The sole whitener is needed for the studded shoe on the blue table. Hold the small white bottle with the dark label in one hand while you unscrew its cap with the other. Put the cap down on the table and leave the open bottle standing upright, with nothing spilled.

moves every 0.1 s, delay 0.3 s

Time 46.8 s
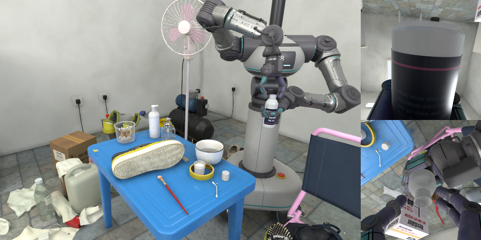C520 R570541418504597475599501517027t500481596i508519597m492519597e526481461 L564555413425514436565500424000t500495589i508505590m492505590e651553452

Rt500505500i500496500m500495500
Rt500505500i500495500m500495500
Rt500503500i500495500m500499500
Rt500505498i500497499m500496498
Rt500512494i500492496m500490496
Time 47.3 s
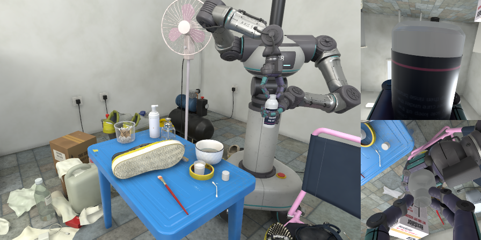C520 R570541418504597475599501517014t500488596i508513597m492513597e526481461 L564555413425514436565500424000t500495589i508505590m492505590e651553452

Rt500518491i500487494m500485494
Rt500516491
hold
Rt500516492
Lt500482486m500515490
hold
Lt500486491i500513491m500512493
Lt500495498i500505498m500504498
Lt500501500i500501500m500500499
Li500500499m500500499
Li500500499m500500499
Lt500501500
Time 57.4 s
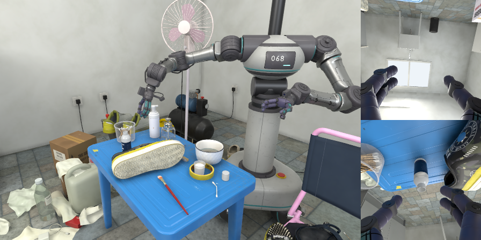C520 R461570462462591481546501411041t500473596i508526597m492526597e498526521 L573553420425514436565500424051t500531596i508469597m492469597e660555455

hold
hold
hold
hold
hold
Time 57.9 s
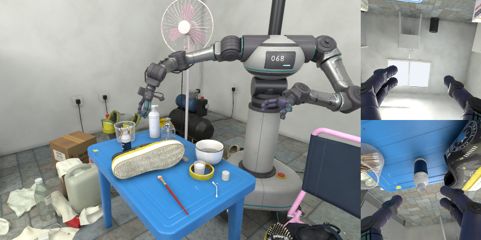C520 R461571462462591481546501411041t500473596i508526597m492526597e498526521 L573553420425514436565500424051t500531596i508469597m492469597e660555455

hold
hold
hold
hold
hold
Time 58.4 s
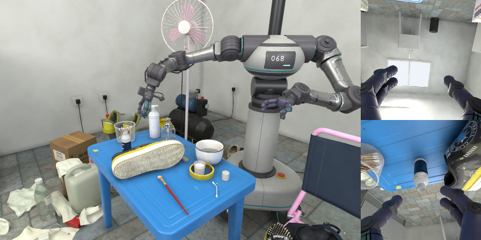C520 R461571462462591481546501411041t500473596i508526597m492526597e498526521 L573553420425514436565500424051t500531596i508469597m492469597e660555455

done
